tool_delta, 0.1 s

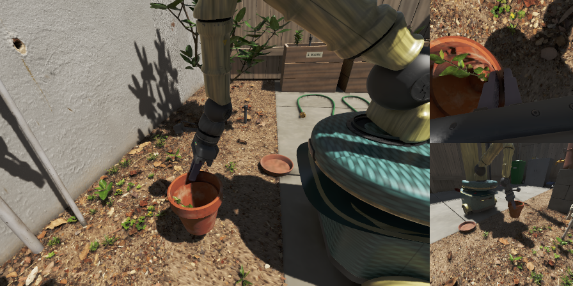R -92 391 473, -41 90 -13, -21 4 98, 10. Camera 586, -3 51 86, 100 6 0

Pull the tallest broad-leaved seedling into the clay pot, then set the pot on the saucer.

R501499499503500501490
